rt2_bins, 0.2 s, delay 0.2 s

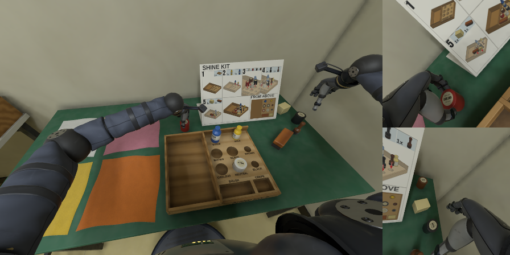R 500 -669 162, 0 1 -100, 77 -64 0, 96, tips 15 -12 123, 21 106 124, 4 106 125, -13 107 122, -28 104 102. L 596 -83 54, 0 1 -100, -94 34 0, 41, tips 16 -17 124, 24 -73 125, 6 -73 126, -10 -40 59, -21 -40 53. Base. Head -12 49. Camera 127 -17 544, 65 -14 -75, -21 -98 0

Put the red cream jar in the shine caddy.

0 128 128 128 128 128 128 0 128 128 128 128 128 128 128 128 128 128 128 128 128 128 128 128 128 144 128 128 128 186 128 128 128 128 128 128 128 128 128 127 127 127 128 127 127 128 128 128 128 128
